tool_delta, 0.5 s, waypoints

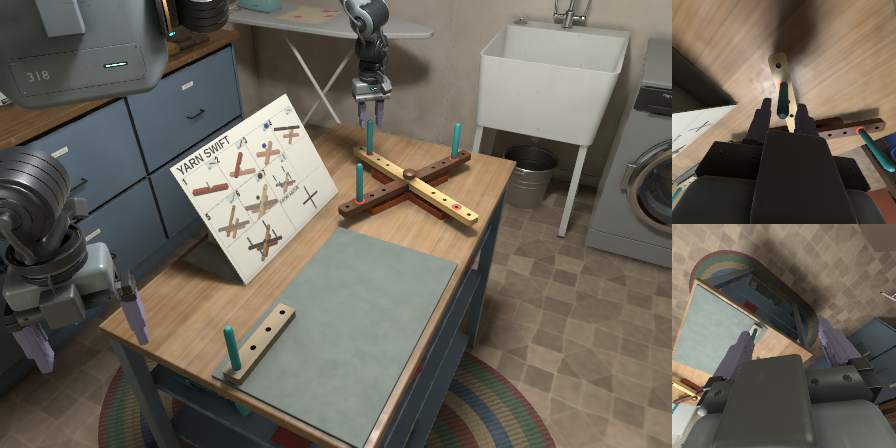R -294 457 381, 0 100 0, -94 0 -35, 94. L 78 633 1293, -1 100 0, 98 1 20, 36. Base. Camera 789, -2 61 79, 100 3 0

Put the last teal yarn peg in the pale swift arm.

R500500500 L429475500 B500500500
